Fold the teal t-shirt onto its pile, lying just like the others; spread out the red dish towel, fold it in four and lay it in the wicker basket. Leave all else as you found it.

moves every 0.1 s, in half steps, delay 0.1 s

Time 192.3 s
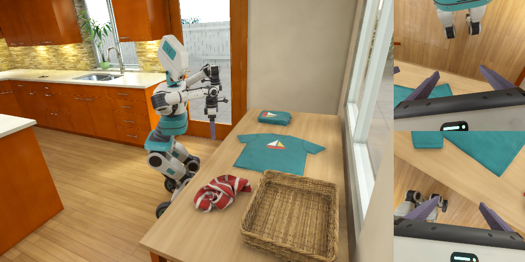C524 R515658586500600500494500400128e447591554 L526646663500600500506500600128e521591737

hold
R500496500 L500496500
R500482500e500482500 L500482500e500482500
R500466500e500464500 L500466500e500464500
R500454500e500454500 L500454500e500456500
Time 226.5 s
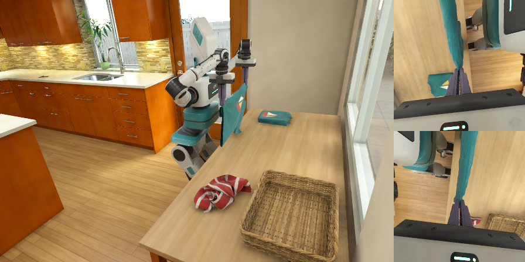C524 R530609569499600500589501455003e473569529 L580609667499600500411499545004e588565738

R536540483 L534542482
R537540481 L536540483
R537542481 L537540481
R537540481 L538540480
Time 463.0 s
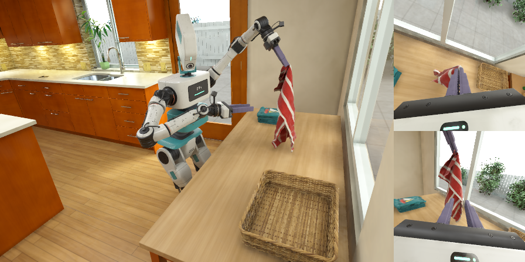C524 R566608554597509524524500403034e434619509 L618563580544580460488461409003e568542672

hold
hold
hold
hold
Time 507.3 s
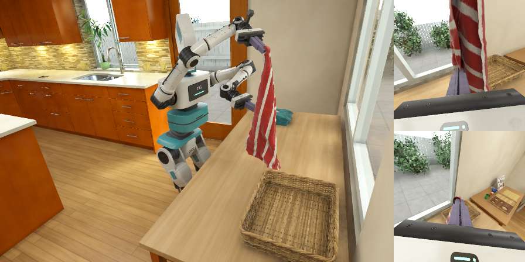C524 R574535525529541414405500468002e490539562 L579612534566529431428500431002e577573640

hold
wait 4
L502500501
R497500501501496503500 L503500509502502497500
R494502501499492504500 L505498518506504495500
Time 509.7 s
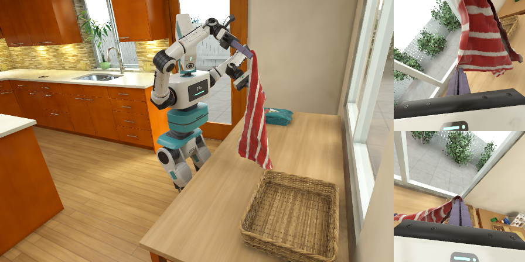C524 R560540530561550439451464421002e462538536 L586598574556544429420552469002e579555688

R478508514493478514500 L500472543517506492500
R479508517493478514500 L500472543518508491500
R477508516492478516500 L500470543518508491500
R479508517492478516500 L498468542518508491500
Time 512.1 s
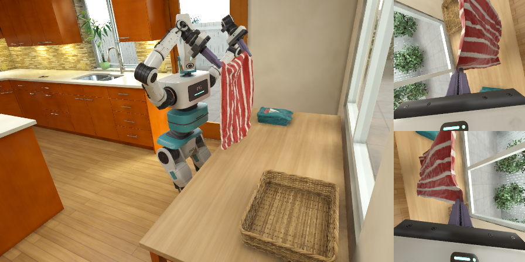C524 R528554561569571487554437445002e441548523 L577554626541575448435564541002e568553715

L500500500500500500500
R500500500
hold
hold
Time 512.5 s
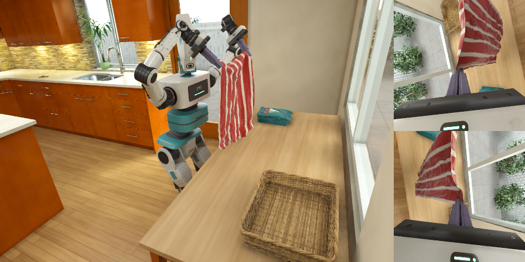C524 R528554561569571487555437445002e441548522 L577554626541575449435564541002e568553714

hold
hold
hold
hold
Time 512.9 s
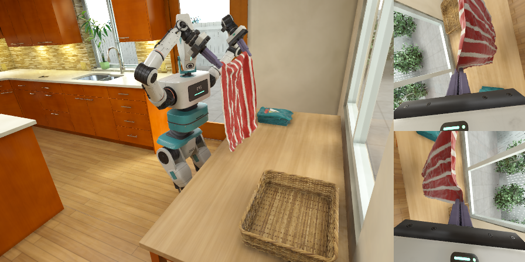C524 R528554561569571487554437445002e441548522 L577554626541575449435564541002e568553715

hold
hold
hold
hold
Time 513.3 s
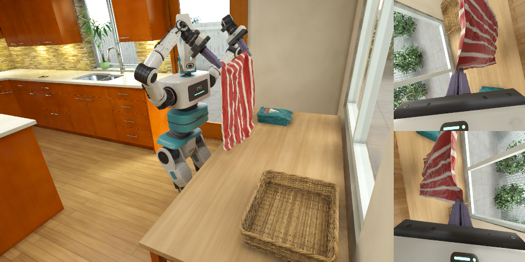C524 R528554561569571487554437445002e441548522 L577554626541575449435564541002e568553715

hold
hold
hold
hold
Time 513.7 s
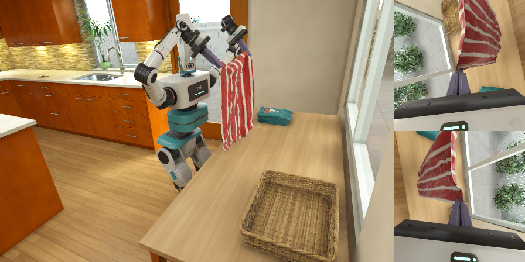C524 R528554561569571487554437445002e441548522 L577554626541575449435564541002e568553715

hold
hold
hold
hold
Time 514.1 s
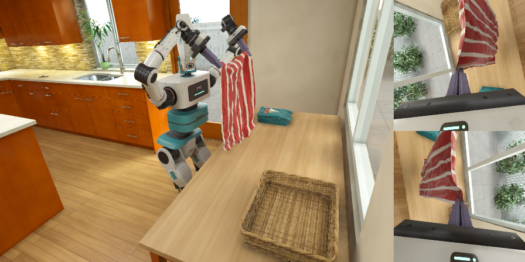C524 R528554561569571487554437445002e441548522 L577554626541575449435564541002e568553715

hold
hold
hold
hold
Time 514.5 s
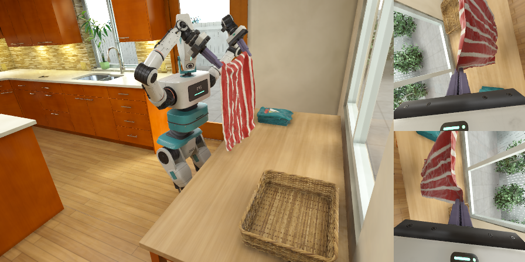C524 R528554561569571487554437445002e441548522 L577554626541575449435564541002e568553715

hold
hold
hold
hold
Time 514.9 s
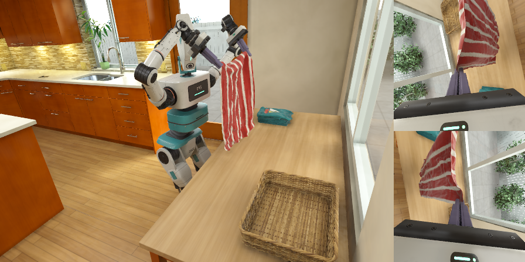C524 R528554561569571487554437445002e441548522 L577554626541575449435564541002e568553715

hold
hold
hold
hold
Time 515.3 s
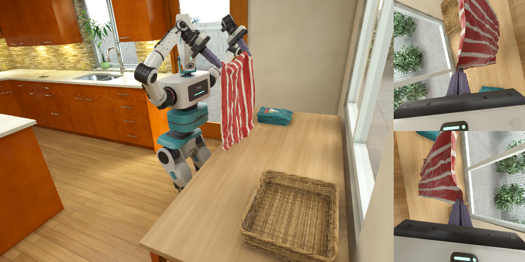C524 R528554561569571487554437445002e441548522 L577554626541575449435564541002e568553715

hold
hold
hold
hold
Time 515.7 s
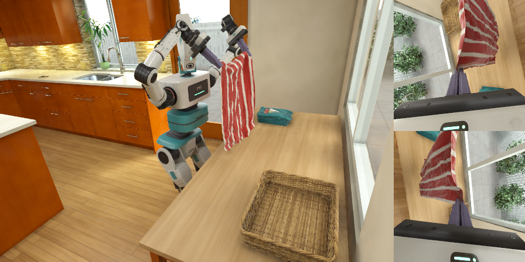C524 R528554561569571487554437445002e441548522 L577554626541575449435564541002e568553715

hold
hold
R509506494 L510508492
R520516485 L520516485
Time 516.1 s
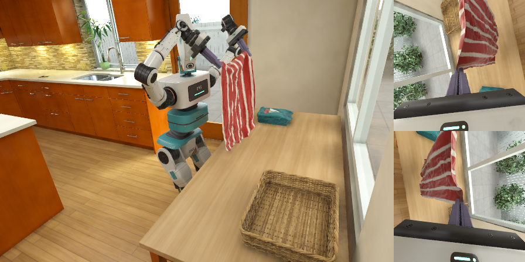C524 R529554561569571487554437445002e441548522 L577554626541575449435564541002e568553715

R534526472 L536524476
R544532464 L546530468
R554538457 L557536459
R560540451502500501500 L563540453e517510482
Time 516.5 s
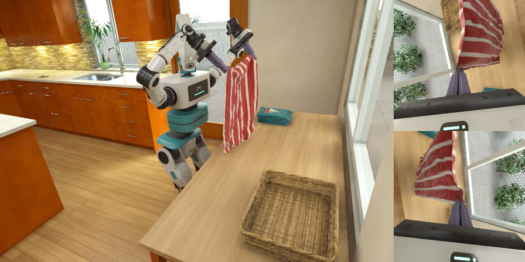C524 R537560555569571487555437445002e444551520 L586560620541575449435564541002e570555713

R564540449 L567540451500500500500
R565540450502498501500e524520490 L565540450502500501500
R561544452 L563544453
R558550454501500503500 L558548457502500501500
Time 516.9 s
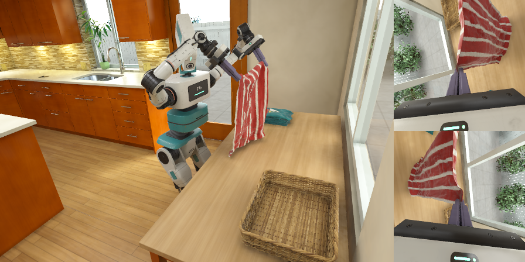C524 R551569544568572489556439444002e449557517 L600569610540577450434562542002e575557708

R554556457501500503500 L554556459
R552560458502500501500 L554560459501500503500
R551564460503500502500 L553564461502500504500e516516480
R550564462 L550566462
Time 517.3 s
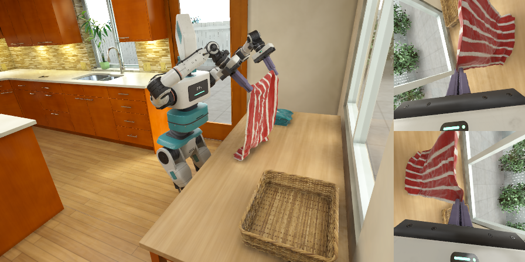C524 R563581534567574490557441444002e455563514 L613581601539578451433560543002e580561702

R550566462501500503500e525524495 L550564462502500501500
R550564462501498503500e527524496 L552564463502500504500
R551564460503498502500e531526497 L553562461502500504500
R551564460503500502500 L551564460
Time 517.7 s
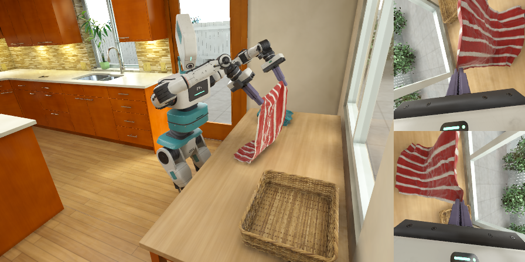C524 R574596526565576492560443443002e461569513 L624596593536580452431558544002e583565695

R551564460502500504500 L550564462502502501500
R550564462 L550564462502502504500
R549566463502500501500 L549566463502500504500
R546566464502500501500 L546566464502500501500
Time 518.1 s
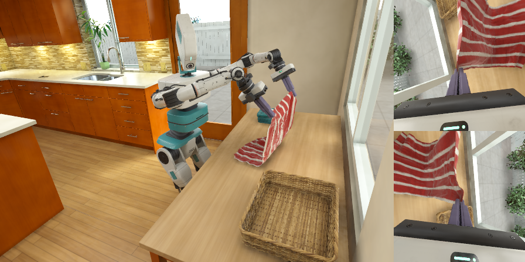C524 R585610517563578493561446442002e470575513 L635610584534582454430555546002e587570686

R541560468501500503500 L541560468502500501500
R534552475501500503500 L534554475
R525540481 L524540482502500501500
R516528487 L518528488
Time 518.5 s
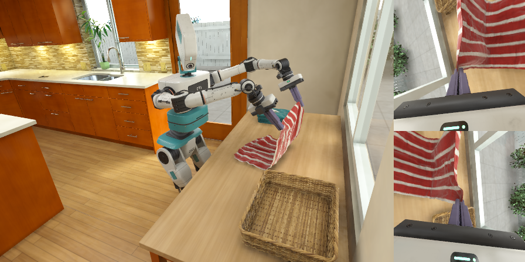C524 R594623511561579495563448442002e478582515 L644623578533583455429553547002e589576676

R507514493500500500500 L507514493
hold
hold
hold
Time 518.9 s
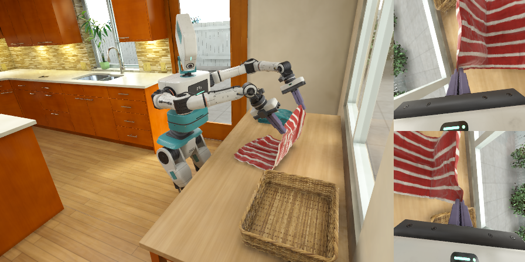C524 R595626510561579495562448442002e480584516 L645626576533583455430553547002e590578674

hold
hold
hold
hold
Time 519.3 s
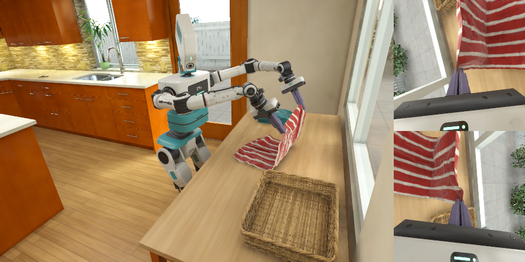C524 R595626510561579495563448442002e480584516 L645626576533583455430553547002e590578674

hold
hold
R494492505e494490498 L495490504
R488480511e485482497 L489480509
R480466515 L479468517498500499500
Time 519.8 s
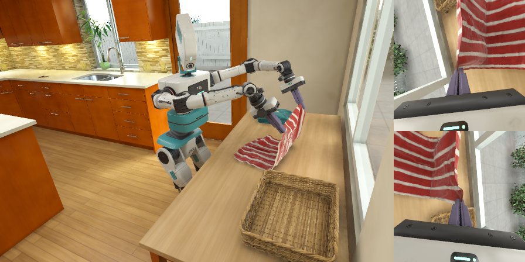C524 R595624510561579495562448442002e480584516 L645624577533583455430553547002e590577674

R472460520500500500500 L471458521
R466450525499500497500 L467448524498500499500e491470535
R462444527 L464442529498500499500
R461440529498500499500 L461440532498500499500
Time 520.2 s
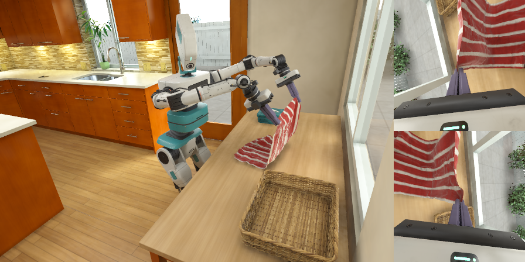C524 R588615515562578494561446442002e474579514 L638615582534582454430555546002e588573681

R461440532498500499500 L461440529498500499500
R461442529498500499500 L461442529498500499500
R461442529499500497500e467470499 L460442531
R460442531499500497500 L460442531499500497500
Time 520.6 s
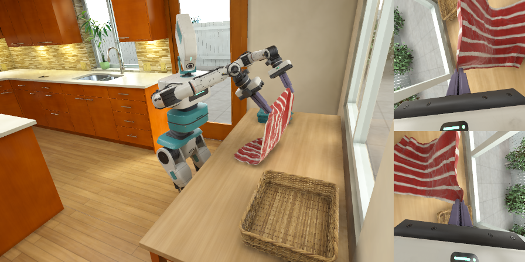C524 R580602521564577493560445443002e467573513 L630601588535581453431557545002e586568689

R460442531498500499500 L460442531498500496500
R460444531498500499500 L460444531
R459444532497500498500 L460444531498500499500
R460444531498502496500 L460444531498500499500
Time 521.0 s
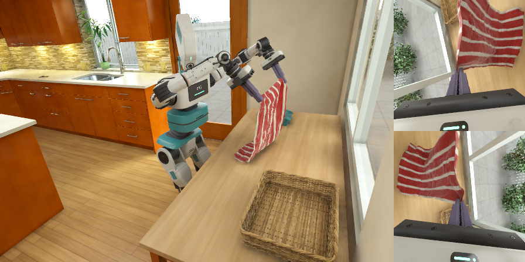C524 R571589528565575491559442443002e461567513 L621589595537579451432559544002e583564696

R460442531 L460442531499500497500
R461442532498500499500e478470511 L460442531499500497500e481476521
R461444529497500498500 L461444529497500498500
R465448527 L465448527
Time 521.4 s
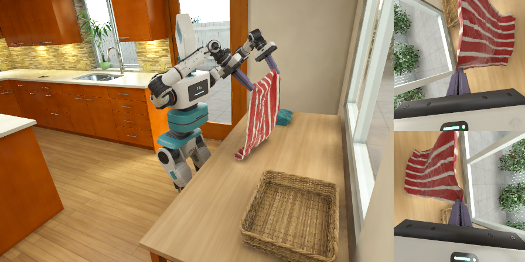C524 R562576535567573489557440444002e456562515 L612576602539577450433561543002e579560701

R470454523498500499500 L470454523499500497500
R479466517 L477466516
R485478512 L483478510
R494488505 L494488505
